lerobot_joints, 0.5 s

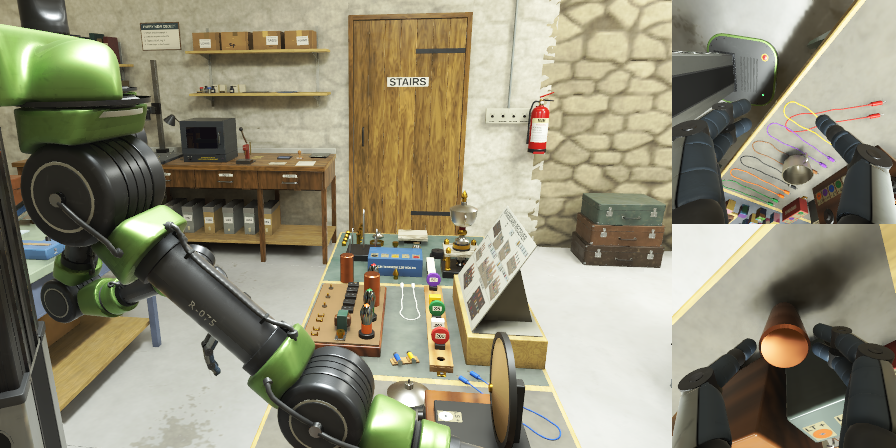R joints 36 42 39 39 -68 104, 640 -542 105, 0 1 -100, -86 -50 0, 62, tips 0 -40 145, 12 40 146, -12 39 147. L joints -43 -29 143 -27 -84 -139, 284 101 207, 0 0 -100, 100 4 0, 71, tips 0 45 146, 12 -44 146, -12 -44 147. Torso joints 729. Base. Camera 119 -887 801, 36 89 -29, 93 -38 -1
{"right_j1.pos": 35.6, "right_j2.pos": 42.1, "right_j3.pos": 39.2, "right_j4.pos": 39.3, "right_j5.pos": -68.1, "right_j6.pos": 103.6, "right_grip.pos": 49, "right_thumb_x.pos": 0.0, "right_thumb_y.pos": -39.8, "right_thumb_z.pos": 145.2, "right_index_x.pos": 11.5, "right_index_y.pos": 39.5, "right_index_z.pos": 146.3, "right_middle_x.pos": -11.5, "right_middle_y.pos": 39.2, "right_middle_z.pos": 146.5, "left_j1.pos": -43.0, "left_j2.pos": -29.1, "left_j3.pos": 143.1, "left_j4.pos": -27.4, "left_j5.pos": -83.9, "left_j6.pos": -139.4, "left_grip.pos": 57, "left_thumb_x.pos": 0.0, "left_thumb_y.pos": 44.7, "left_thumb_z.pos": 145.8, "left_index_x.pos": 11.5, "left_index_y.pos": -43.8, "left_index_z.pos": 146.5, "left_middle_x.pos": -11.5, "left_middle_y.pos": -43.7, "left_middle_z.pos": 146.6, "t1.pos": 729.4, "forward.pos": 0.0, "left.pos": 0.0, "turn_left.pos": 0.0}

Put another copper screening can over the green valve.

{"right_j1.pos": 35.6, "right_j2.pos": 43.8, "right_j3.pos": 33.1, "right_j4.pos": 40.6, "right_j5.pos": -64.6, "right_j6.pos": 100.4, "right_grip.pos": 31, "right_thumb_x.pos": 0.0, "right_thumb_y.pos": -23.1, "right_thumb_z.pos": 142.3, "right_index_x.pos": 11.5, "right_index_y.pos": 26.9, "right_index_z.pos": 144.9, "right_middle_x.pos": -11.5, "right_middle_y.pos": 25.8, "right_middle_z.pos": 145.1, "left_j1.pos": -42.8, "left_j2.pos": -28.9, "left_j3.pos": 143.6, "left_j4.pos": -27.1, "left_j5.pos": -84.7, "left_j6.pos": -139.9, "left_grip.pos": 57, "left_thumb_x.pos": 0.0, "left_thumb_y.pos": 45.0, "left_thumb_z.pos": 145.8, "left_index_x.pos": 11.5, "left_index_y.pos": -44.1, "left_index_z.pos": 146.5, "left_middle_x.pos": -11.5, "left_middle_y.pos": -44.1, "left_middle_z.pos": 146.6, "t1.pos": 729.4, "forward.pos": 0.0, "left.pos": 0.1, "turn_left.pos": 0.0}
